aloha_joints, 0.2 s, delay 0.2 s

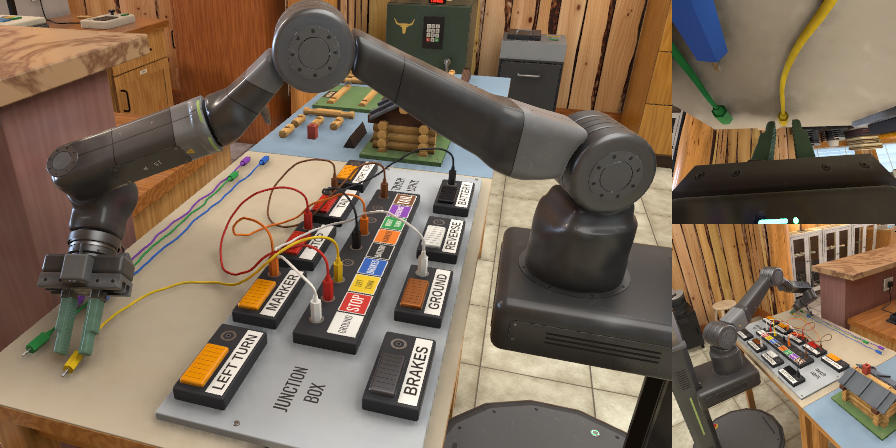R joints -21 74 35 52 73 79, 694 377 25, -20 74 -65, -97 -25 0, 21. Torso joints 369. Base. Camera 181 868 532, 26 -85 -46, -95 -30 0
[-0.359, 1.295, 0.607, 0.916, 1.282, 1.377, 0.19, 0.369, 0.000, 0.000, 0.000]

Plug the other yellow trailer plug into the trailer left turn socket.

[-0.365, 1.313, 0.599, 0.919, 1.273, 1.365, 0.19, 0.369, 0.000, 0.000, 0.000]
